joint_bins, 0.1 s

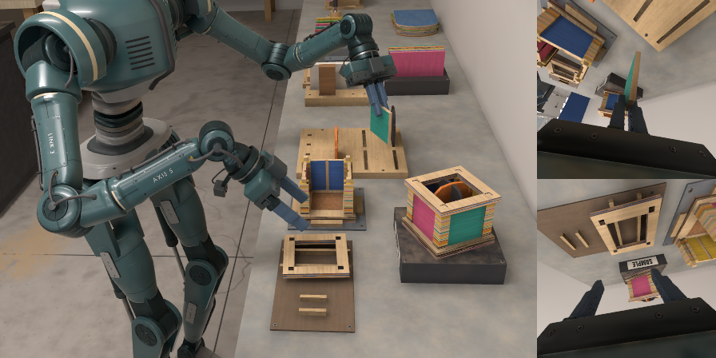R joints 30 38 -29 109 41 -71 14, 553 -197 130, 63 28 -73, -40 92 0, 82. L joints 41 29 -21 92 56 -84 -18, 591 189 173, 46 -45 -77, 70 72 -1, 7. Torso joints 486. Base. Camera 945 -1049 758, -41 76 -51, 90 44 -6

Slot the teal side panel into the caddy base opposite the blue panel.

128 128 128 128 128 128 128 190 127 122 123 136 112 125 151 1 128 128 128 128
